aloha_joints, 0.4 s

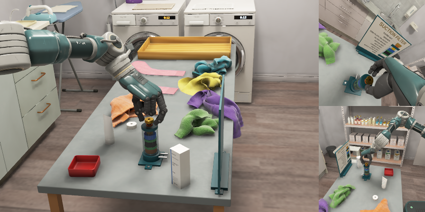R joints 115 32 -118 100 70 -73 95, 611 -100 135, 0 0 -100, 92 -39 0, 31, tips 15 24 124, 24 70 125, 6 70 125, -10 40 66, -21 39 60. Torso joints 499. Base. Camera 654 -1122 629, -1 91 -41, 100 -1 -5
[2.011, 0.552, -2.058, 1.738, 1.230, -1.270, 1.650, 0.33, 0.015, 0.024, 0.124, 0.024, 0.070, 0.125, 0.006, 0.070, 0.125, -0.010, 0.040, 0.066, -0.021, 0.039, 0.060, 0.499, 0.000, 0.000, 0.000]

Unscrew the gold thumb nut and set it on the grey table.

[2.004, 0.622, -2.042, 1.768, 1.215, -1.149, 1.439, 0.17, 0.016, 0.035, 0.123, 0.023, 0.063, 0.124, 0.006, 0.063, 0.124, -0.010, 0.040, 0.065, -0.021, 0.039, 0.058, 0.499, 0.000, 0.000, 0.000]
